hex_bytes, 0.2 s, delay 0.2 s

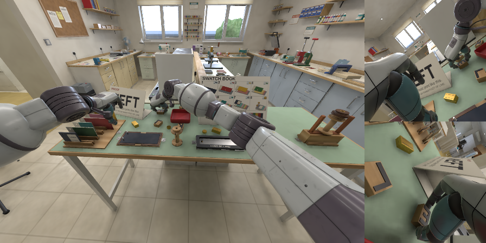R -157 449 757, 4 89 46, -100 -1 9, 26, tips 22 25 153, 22 90 154, 9 54 89. L -322 322 512, -7 90 42, -6 42 -91, 49, tips 22 -10 153, 22 -105 154, 8 -55 93. Camera 476, 0 59 81, 100 0 0

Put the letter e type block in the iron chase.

83974F6818838098FAE748008008008008008007FF8037F080080080080080080096C800800800800800800800800800
